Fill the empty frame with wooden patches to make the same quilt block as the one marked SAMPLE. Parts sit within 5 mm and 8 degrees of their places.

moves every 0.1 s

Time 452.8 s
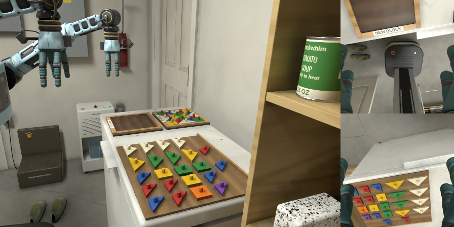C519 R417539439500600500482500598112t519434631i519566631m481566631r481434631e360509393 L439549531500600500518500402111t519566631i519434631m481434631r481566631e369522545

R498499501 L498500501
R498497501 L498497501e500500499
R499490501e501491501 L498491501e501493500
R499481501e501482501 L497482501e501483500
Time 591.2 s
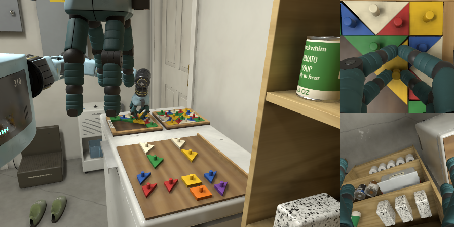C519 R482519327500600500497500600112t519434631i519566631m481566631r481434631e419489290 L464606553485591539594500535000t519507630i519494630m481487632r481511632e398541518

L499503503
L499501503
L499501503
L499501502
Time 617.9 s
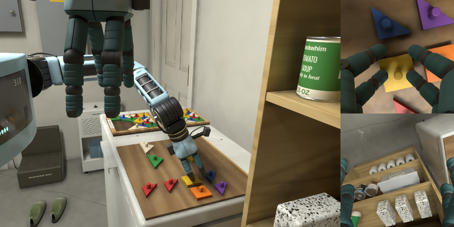C519 R482519326500600500497500600112t519434631i519566631m481566631r481434631e419489289 L524608423542591506514500401024t519520631i519480631m481480631r481520631e457534478

Lt500495500i500505500m500505500r500495500
hold
Lt500495500i500505500m500505500
Lt500495500i500505500m500506500r500495500
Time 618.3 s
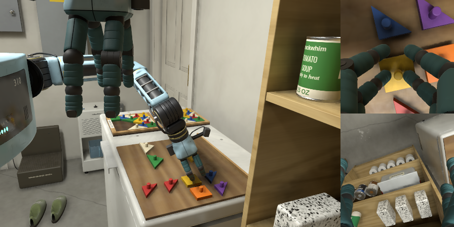C519 R482519326500600500497500600112t519434631i519566631m481566631r481434631e419489289 L524608423542591506513500401014t519515631i519485631m481485631r481515631e457535478

Lt500495500i500505500m500505500r500495500
Lt500495500i500505500m500505500
Lt500495500i500505500m500501500r500501500
Lt500495500i500505500r500501500
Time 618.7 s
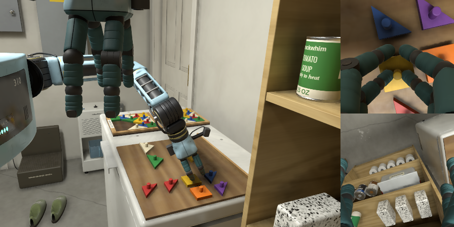C519 R482519326500600500497500600112t519434631i519566631m481566631r481434631e419489289 L524608423542591506513500401002t519509631i519490631m481488632r481514631e457535478

Lt500495500i500505500
Lt500498500i500503500m500503499r500499500
L499498500t500498498i500505497m500508497r500493497
L499493500t500497498i500506497m500509497r500492497
L499486500t500498499i500504498m500506498r500494498
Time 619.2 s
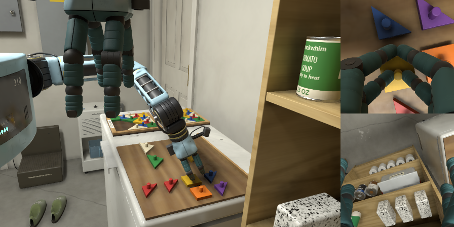C519 R482519326500600500497500600112t519434631i519566631m481566631r481434631e419489289 L524608423542591506513500401000t519506631i519493631m481489631r481514631e457534478

L499479501t500498499
L499477501
L499482500
hold
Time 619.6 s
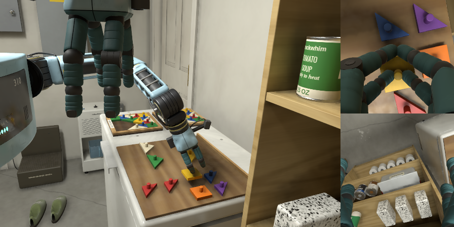C519 R482519326500600500497500600112t519434631i519566631m481566631r481434631e419489289 L524601423542591506513500401000t519506631i519493631m481489631r481514631e456532479

hold
hold
hold
L496492505500499500500
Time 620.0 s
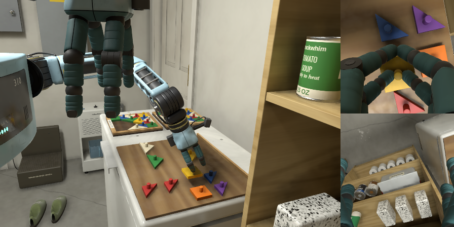C519 R482519326500600500497500600112t519434631i519566631m481566631r481434631e419489289 L524600423542591506514500401000t519506631i519493631m481489631r481514631e456531479

L492485511499497499500
L484482524499491499500
L475485537500485500500e483488528
L464489554500477500500e475490538
